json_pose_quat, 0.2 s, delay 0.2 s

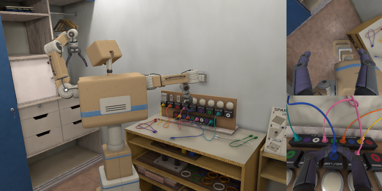R 182 -680 160, 21 -31 -93, 83 56 0, 7, tips 0 -12 145, 0 12 146. L 333 197 588, 15 -1 -99, 0 -100 0, 126, tips 0 75 146, 0 -74 147. Base. Camera -1449 216 741, 93 -28 -23, -30 -95 -5
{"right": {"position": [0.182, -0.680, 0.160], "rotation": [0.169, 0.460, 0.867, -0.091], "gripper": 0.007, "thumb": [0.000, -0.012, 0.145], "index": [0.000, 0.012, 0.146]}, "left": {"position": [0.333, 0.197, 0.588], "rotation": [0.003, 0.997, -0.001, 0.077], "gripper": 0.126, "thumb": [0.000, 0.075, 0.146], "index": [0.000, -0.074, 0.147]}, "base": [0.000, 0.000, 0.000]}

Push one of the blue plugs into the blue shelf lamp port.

{"right": {"position": [0.187, -0.688, 0.159], "rotation": [0.165, 0.461, 0.868, -0.090], "gripper": 0.000, "thumb": [0.000, -0.001, 0.141], "index": [0.000, -0.005, 0.138]}}
